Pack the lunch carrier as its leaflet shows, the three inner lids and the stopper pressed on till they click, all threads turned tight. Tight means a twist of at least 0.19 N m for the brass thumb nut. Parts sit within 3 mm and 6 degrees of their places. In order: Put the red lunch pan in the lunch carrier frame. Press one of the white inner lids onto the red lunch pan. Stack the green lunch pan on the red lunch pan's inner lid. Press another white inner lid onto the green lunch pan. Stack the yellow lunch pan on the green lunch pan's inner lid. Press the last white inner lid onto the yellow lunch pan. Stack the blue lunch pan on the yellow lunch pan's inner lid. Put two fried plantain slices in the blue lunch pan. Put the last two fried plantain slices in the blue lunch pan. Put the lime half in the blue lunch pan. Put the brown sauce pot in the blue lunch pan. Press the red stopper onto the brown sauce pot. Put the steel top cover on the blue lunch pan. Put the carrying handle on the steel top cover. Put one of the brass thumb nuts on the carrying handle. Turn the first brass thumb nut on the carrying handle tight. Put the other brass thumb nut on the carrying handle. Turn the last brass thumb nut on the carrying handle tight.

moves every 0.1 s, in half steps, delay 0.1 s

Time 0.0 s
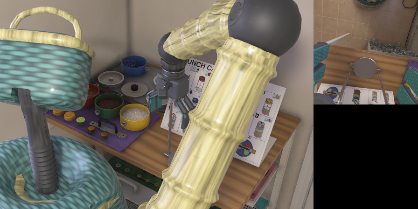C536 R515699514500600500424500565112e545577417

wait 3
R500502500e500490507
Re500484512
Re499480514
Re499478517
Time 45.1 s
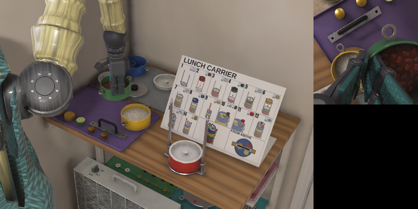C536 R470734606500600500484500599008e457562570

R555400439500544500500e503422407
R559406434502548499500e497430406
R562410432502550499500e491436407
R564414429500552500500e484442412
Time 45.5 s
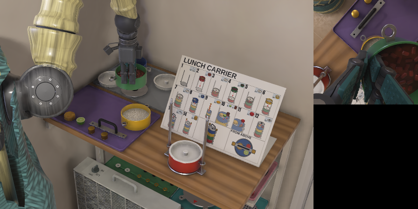C536 R481717594500600501514499599008e458549555

R568420427500556500500
R571426425502558499500
R574432421501560497500
R576442417501562497500
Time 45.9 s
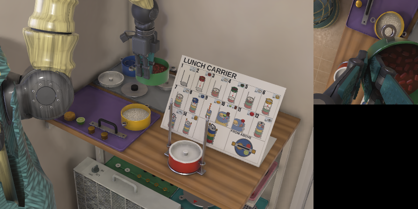C536 R496700578500600501554499584008e455538537

R580454415501564497500
R581470414501564497500
R575498420501560497500
R564526431499552498500
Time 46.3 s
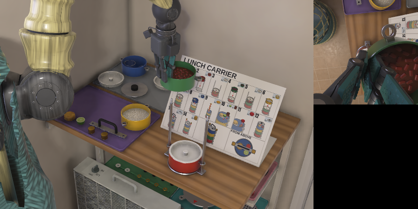C536 R512692559501600501586499550008e452534529

R547554451499538498500
R531568470501524497500e583530522
R516560484501512497500e570528516
R507542491e549522512
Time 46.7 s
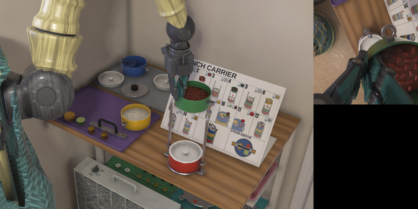C536 R521705550500600501596499527008e466538532

R499520498e523512507
Re505504501
R497496499
hold
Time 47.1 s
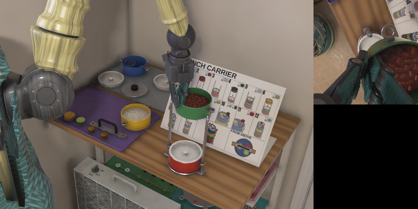C536 R522709550501600501596499527008e473541534

hold
hold
R490498487501498497500
R481498476501496497500
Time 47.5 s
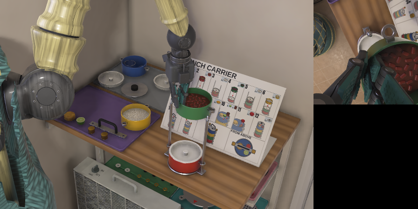C536 R521709549501600501596499527008e473541533

R478502476499496498500
R484510481499496498500
R490520492
R496524498
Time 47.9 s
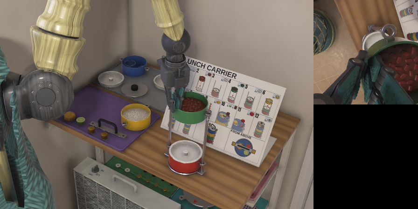C536 R518711545502600500595498530008e474541532

R499518498
R499512498
R499508498
R499508498
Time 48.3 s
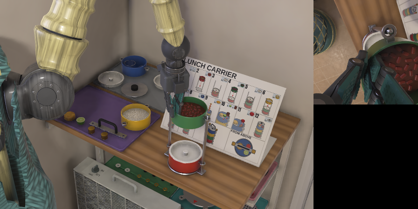C536 R518716545501600500595499530008e479543533

hold
hold
hold
R497520499
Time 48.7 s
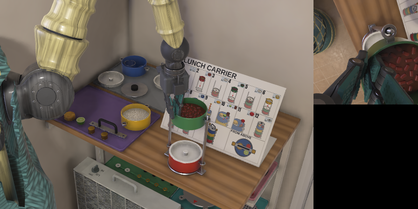C536 R518717545502600500595498530008e481544534

R498546501
R500574500
R502594499
R502598499
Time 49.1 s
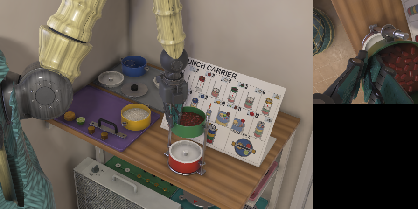C536 R518729545502600500595498530008e491550536

R497592499
R497572499
R496552498
R496534498
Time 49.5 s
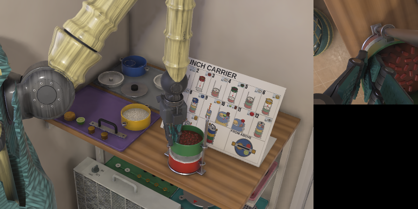C536 R518749545501600500595499530008e515570540

R497522499
R498510501
R500500500
hold
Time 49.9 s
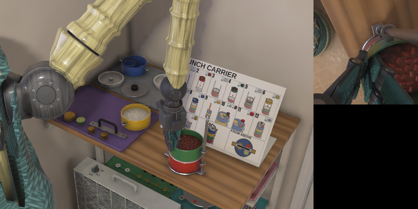C536 R518752545501600501595498530008e519573539

hold
R499502498500500500514
hold
hold
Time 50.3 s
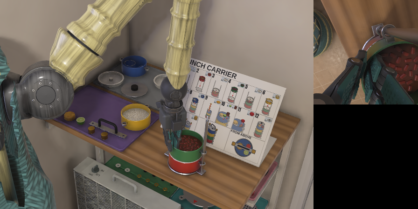C536 R518752545501600501595499530022e520574539

R498498501
hold
hold
hold
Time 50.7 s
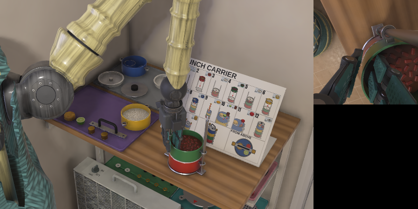C536 R518752545501600501595499530022e519574539

hold
R499478498
R499454498
R497428499
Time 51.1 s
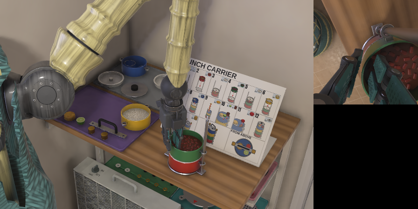C536 R518749545501600501595499530022e518572539

R496410500
R495400499
R496398500e387420486
R495392508e371422487
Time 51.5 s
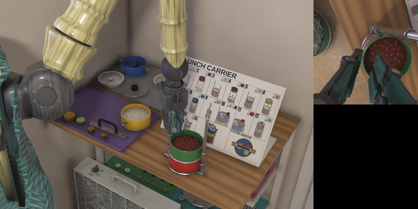C536 R518730545502600501595498530022e500556536

R491388520498500501500e357428490
R477396547498502501500e351444505
R464408573e354464520
R457428596498502501500e367484535
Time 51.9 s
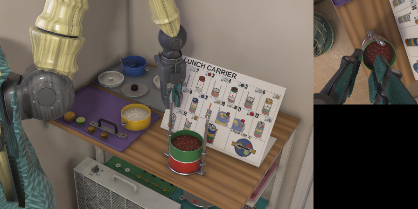C536 R515707552501600501596498529022e471540533

R456448610498502501504e389502544
R460470620499502503500
R463482625501502502509
R467492627501502502500
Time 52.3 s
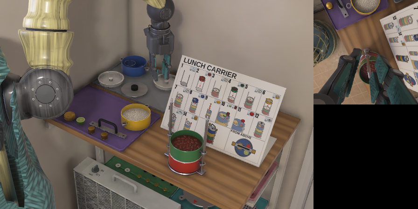C536 R506697575501600500596499527029e445540543

R470500630501504502506
R478510630
R485518630501502502505
R492524631501502502500
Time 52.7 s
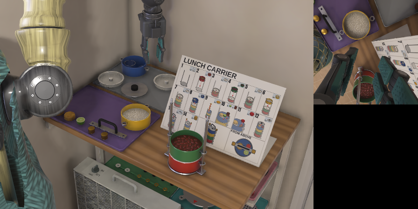C536 R501697603501600499597499525041e433548557

R498530629503504501506
R503536626e515562568
R510540625503502501505
R516546621501502502500
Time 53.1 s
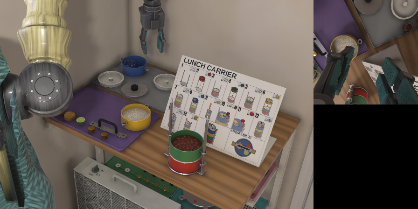C536 R501704630501600499597499523052e432561573

R523552619503502501504
R526558617503502501500
R528562614503504501500
R533570606
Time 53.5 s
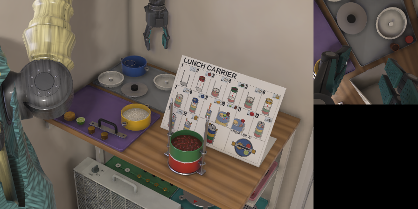C536 R506715656500600499598500521058e437579588

R536578599
R536588591503502501500
R534594580
R530596561
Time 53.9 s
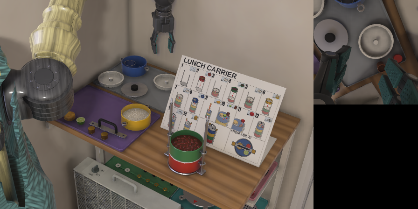C536 R514732676500600498598501519058e446603601

R521590543504502500500
R512572523
R507550508
R503524501
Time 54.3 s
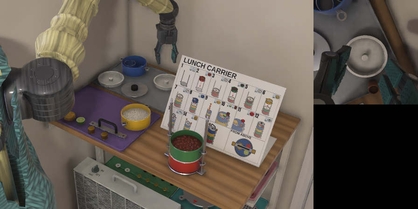C536 R518749685500600499598500519058e453624607

hold
R499498498
R499500498
hold
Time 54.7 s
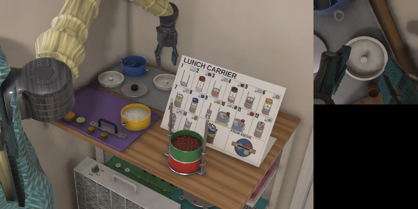C536 R518751684500600500598500519058e454626607

hold
R502518492500500500489
R505538481500500500474
R506556475
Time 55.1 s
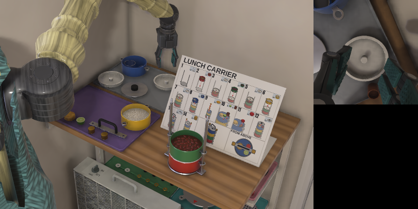C536 R518755683500600500598500519037e455628607

R505564478500500500492
R502560485
R499550491
R500542496
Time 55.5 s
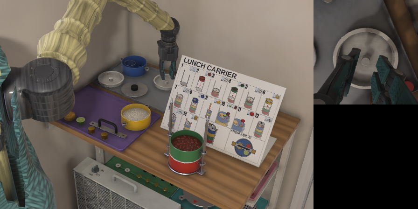C536 R519767680500600500598500519030e456633608

R499536498
R500520500
hold
hold
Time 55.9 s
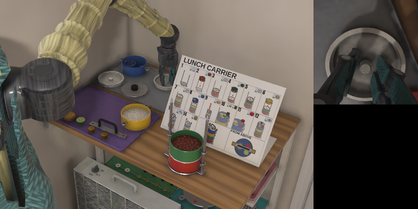C536 R519773680500600500598500519030e458639609

R498498497500500500470
hold
hold
hold
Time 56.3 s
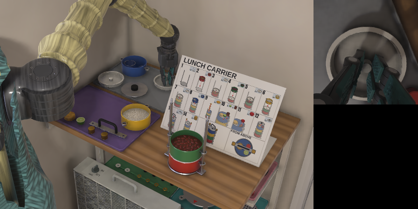C536 R519773679500600500598500519016e458639609

hold
hold
R494480494
R486462485500502500500
R467444464500506500500
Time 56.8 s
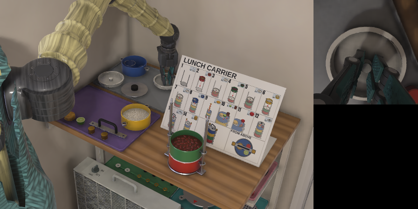C536 R519771679500600500598500518015e457638609

R448438440499510498500
R435432422499514498500
R432432410497516499500
R434432402498518501500
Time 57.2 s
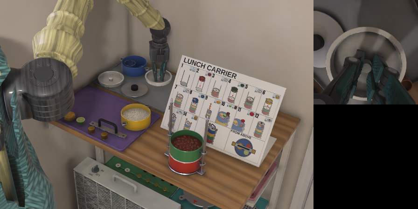C536 R507758665501600501599499510015e448617606

R438432397498518501500e440398462
R446432395497518499500e444404457
R450432393496520500500e452406452
R457432390497520502500e461410446
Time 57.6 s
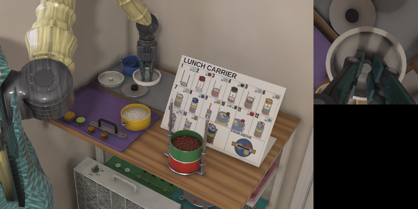C536 R495744643501600501600499497015e437594597

R469432386498522501500e466412443
R481432383498522501500e475416438
R491432384498522501500e481420437
R504434383498522501500e490428436
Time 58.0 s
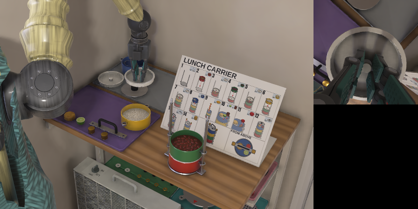C536 R489729619500600501598500481015e431574584

R518434382497522499500e495432438
R530438382496524500500e503440440
R540442385497524502500e510448443
R554448388498522501500e520456448
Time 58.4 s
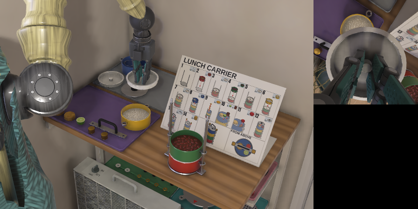C536 R494714590500600501593500462015e433555566

R566450393497522499500e526462454
R575456396497522499500e533470462
R583462401497520499500
R592470405499520498500
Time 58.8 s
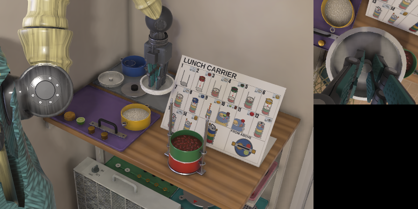C536 R507705570499600501586501450015e439549558

R597480409499520498500
R594498420497516499500
R585516435497514499500
R557528459499510498500
